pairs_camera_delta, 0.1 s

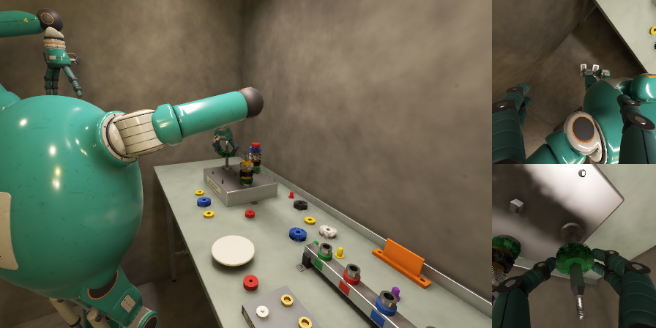R -94 -57 1173, 8 73 68, -91 -23 36, 50, tips 0 -33 145, 12 33 146, -12 34 146. L -675 -267 889, -3 94 33, 94 14 -32, 126, tips 0 75 145, 12 -74 147, -12 -74 147. Base. Camera 489, 3 -94 -33

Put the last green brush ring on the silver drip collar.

R: position x=-1 y=+29 z=+8 rotation rx=+0.1 ry=+0.0 rz=+0.0 grip=-15 thumb thumb_x=+0 thumb_y=+16 thumb_z=-4 index index_x=+0 index_y=-13 index_z=-2 middle middle_x=+0 middle_y=-15 middle_z=-3 | L: position x=+0 y=+0 z=+0 | base forward=+0 left=+0 turn_left=+0.0
